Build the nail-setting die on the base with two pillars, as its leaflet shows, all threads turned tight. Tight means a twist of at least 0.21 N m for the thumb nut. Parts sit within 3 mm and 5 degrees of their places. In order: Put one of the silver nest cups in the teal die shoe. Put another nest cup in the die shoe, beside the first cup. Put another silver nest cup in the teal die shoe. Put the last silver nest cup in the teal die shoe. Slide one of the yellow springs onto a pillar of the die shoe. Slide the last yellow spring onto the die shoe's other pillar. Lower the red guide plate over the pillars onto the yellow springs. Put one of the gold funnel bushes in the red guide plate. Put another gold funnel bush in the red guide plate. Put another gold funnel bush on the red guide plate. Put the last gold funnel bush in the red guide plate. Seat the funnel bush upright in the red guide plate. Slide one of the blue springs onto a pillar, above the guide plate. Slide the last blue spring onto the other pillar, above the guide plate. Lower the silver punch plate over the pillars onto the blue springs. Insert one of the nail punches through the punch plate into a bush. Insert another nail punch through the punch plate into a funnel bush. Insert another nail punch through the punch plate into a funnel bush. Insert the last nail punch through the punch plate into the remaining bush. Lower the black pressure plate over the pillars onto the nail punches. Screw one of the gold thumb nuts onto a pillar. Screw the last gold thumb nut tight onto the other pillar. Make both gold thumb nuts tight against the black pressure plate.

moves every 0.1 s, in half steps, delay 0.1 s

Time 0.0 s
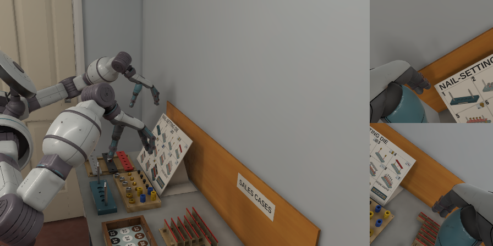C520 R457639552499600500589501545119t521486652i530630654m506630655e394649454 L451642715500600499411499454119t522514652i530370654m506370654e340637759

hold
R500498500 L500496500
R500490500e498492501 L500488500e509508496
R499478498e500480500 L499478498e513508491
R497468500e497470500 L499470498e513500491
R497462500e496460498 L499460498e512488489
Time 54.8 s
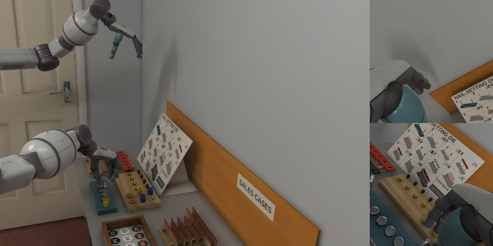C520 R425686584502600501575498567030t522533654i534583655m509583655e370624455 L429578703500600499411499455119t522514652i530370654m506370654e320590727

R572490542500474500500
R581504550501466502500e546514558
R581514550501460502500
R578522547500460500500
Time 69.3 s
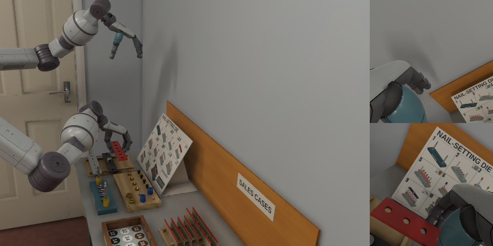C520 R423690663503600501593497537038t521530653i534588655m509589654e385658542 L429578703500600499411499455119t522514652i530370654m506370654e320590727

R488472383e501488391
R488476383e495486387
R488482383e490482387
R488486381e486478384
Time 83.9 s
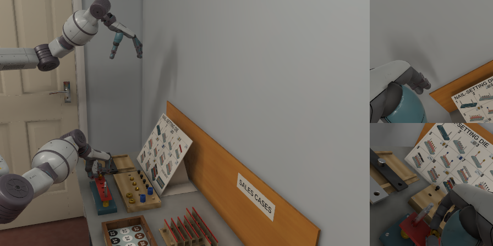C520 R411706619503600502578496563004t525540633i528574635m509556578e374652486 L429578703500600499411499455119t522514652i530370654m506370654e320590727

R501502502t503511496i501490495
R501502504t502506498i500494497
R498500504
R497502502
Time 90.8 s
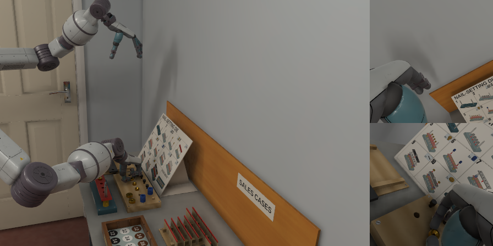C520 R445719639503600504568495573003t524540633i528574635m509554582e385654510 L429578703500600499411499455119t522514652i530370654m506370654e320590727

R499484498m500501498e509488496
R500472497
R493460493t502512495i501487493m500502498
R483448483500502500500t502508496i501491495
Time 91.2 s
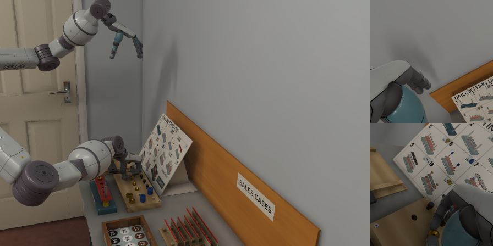C520 R445715638503600503568495573004t524540633i528574636m509555579e386652510 L429578703500600499411499455119t522514652i530370654m506370654e320590727

R465444468498506501500t501506497i500493496m500501499
R447448450498508501500
R432458436500510500500t501508497i501492496
R426470428500510500500t502510496i502491495e473486418
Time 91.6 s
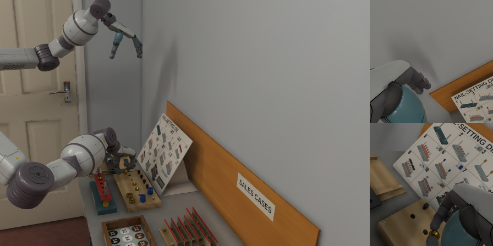C520 R437704631504600503571495570005t524539633i527574636m509556578e385650502 L429578703500600499411499455119t522514652i530370654m506370654e320590727

R423482427500510503500t502511495i502489494e473486421
R427490429500510503500t502513495i502488494e471486425
R434498436498508501500t502514494i503487493
R447502450t502515493i503486492
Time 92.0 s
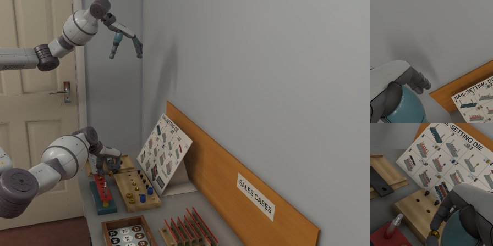C520 R422701617504600503576495565005t525539633i527574636m509556578e379648486 L429578703500600499411499455119t522514652i530370654m506370654e320590727

R462506464498504501500
R476512478
R489510488t501511495i501489494
Rt501506497i500493496
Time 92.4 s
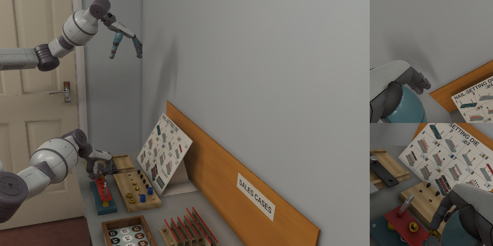C520 R415702610504600503578495563005t524540633i527574636m509556578e374647478 L429577703500600499411499455119t522514652i530370654m506370654e320590727

hold
hold
Rt501506498
R500502500
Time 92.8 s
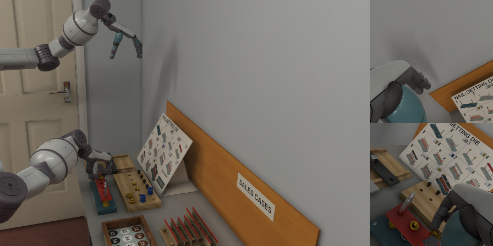C520 R415702610503600503577496563005t525539633i527574636m509556578e374647477 L429578703500600499411499455119t522514652i530370654m506370654e320590727

R500510500
R500518500
R500520500
R500514500
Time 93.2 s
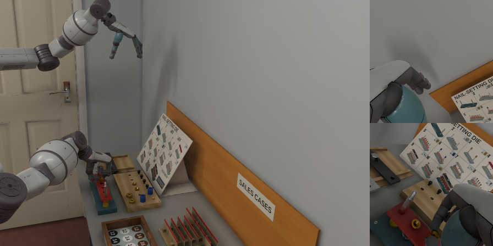C520 R415704610503600503577496563005t525539633i527574635m509556578e374647478 L429578703500600499411499455119t522514652i530370654m506370654e320590727

R502508499
R502504499
R503502500
R500502503
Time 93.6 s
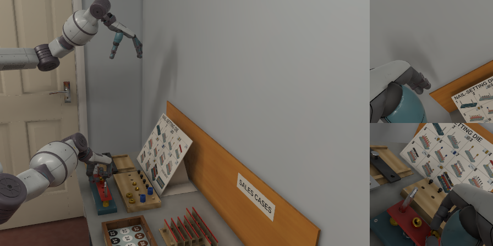C520 R415706610503600503577496563005t525539633i527574635m509556578e373648478 L429577703500600499411499455119t522514652i530370654m506370654e320590727

R498502504
R497502502
R497500500
R495500496
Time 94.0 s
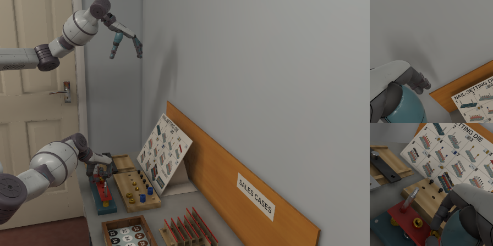C520 R415706611503600503577496563005t525539633i527574635m509556578e373648478 L429578703500600499411499455119t522514652i530370654m506370654e320590727

R499500496
R502502496
hold
R501502502
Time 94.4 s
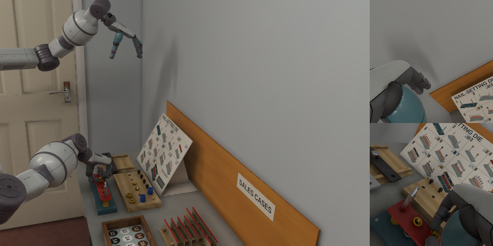C520 R415706610503600503577496563005t525539633i527574635m509556578e373648478 L429578703500600499411499455119t522514652i530370654m506370654e320590727

R500504503
hold
R500502500
hold
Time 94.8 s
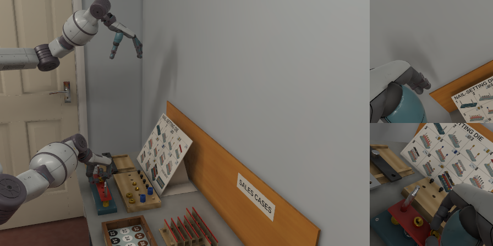C520 R415707610503600502577496563005t525539633i527573635m509556578e373648478 L429578703500600499411499455119t522514652i530370654m506370654e320590727

hold
R500508500
R500512503t500505498i501495498
R500512503t500502499i500498499
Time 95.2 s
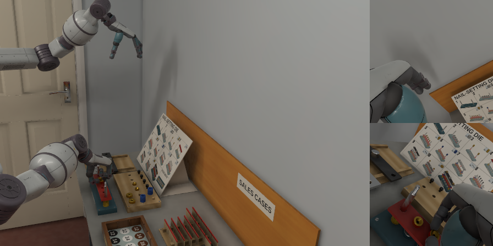C520 R415708610503600503577496563005t525539633i527573635m509556578e373649478 L429578703500600499411499455119t522514652i530370654m506370654e320590727

Rt500499500i500501500
hold
Rt500499500i500501500
Rt500498500i500501500
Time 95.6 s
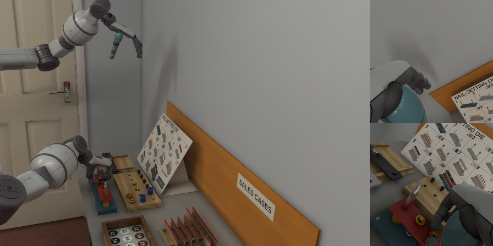C520 R415709610503600503577496563007t524538633i527575636m509556578e372649478 L429578703500600499411499455119t522514652i530370654m506370654e320590727

Rt500496500i499503500
Ri499504500
Rt500498500i499505500m500499505
Rt500501500m500498509
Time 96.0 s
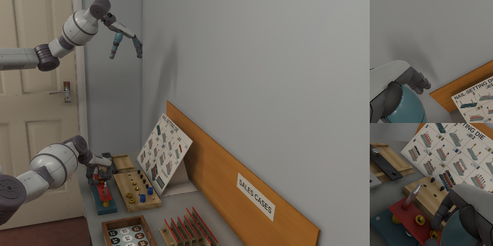C520 R415709610503600503577496563012t524534633i526578636m509556578e372649478 L429578703500600499411499455119t522514652i530370654m506370654e320590727

Rm500498509
Rm500500508
R500498500m500501506
R500490500
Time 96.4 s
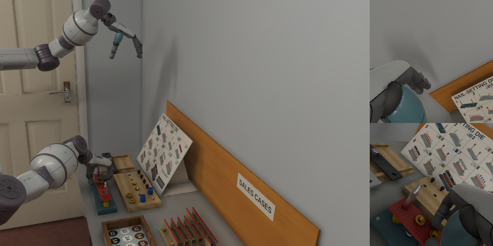C520 R415709610503600503577496563011t524536633i526581636m509554590e372649478 L429578703500600499411499455119t522514652i530370654m506370654e320590727

R502480499t500499500
R511476505m500500501
R523478511500498500500e519486509
R548484525500494500500
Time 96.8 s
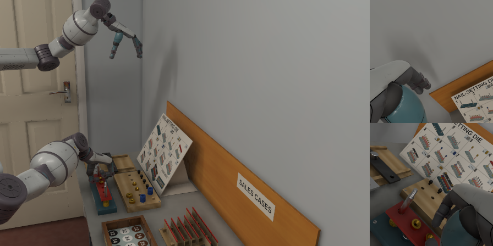C520 R416705611504600503577496563012t524535633i526581636m509554592e373648478 L429577703500600499411499455119t522514652i530370654m506370654e320590727

R572490535500492500500
R588500543501490502500
R594506545500490500500
R593510544502490499500
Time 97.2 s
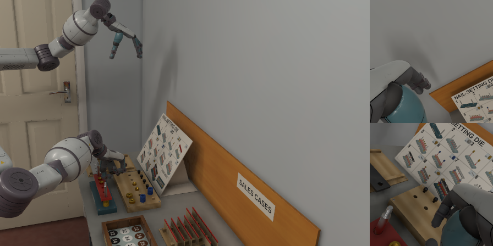C520 R430704618503600503574496568012t524535633i526581636m509554593e379647485 L429578703500600499411499455119t522514652i530370654m506370654e320590727

R585516540502490499500e531494554
R569520531502492499500
R555522525
R531524515500498500500
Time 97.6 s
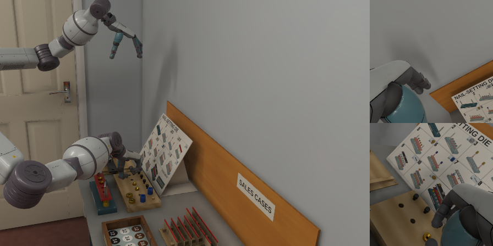C520 R446707625503600503569496572012t524535633i526581636m509554593e386646496 L429577703500600499411500455119t522514652i530370654m506370654e320589727

R516518508
R504510502
hold
hold
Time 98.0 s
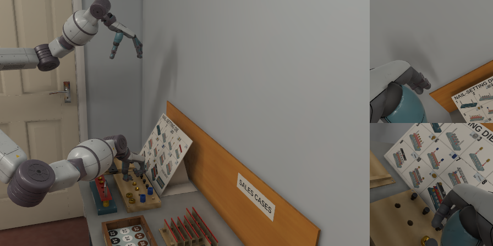C520 R449711627502600503569496572012t524535633i526581636m509554593e387647500 L429578703500600499411499455119t522514652i530370654m506370654e320590727

hold
hold
R503512500502498499500
R503524500
R500536500
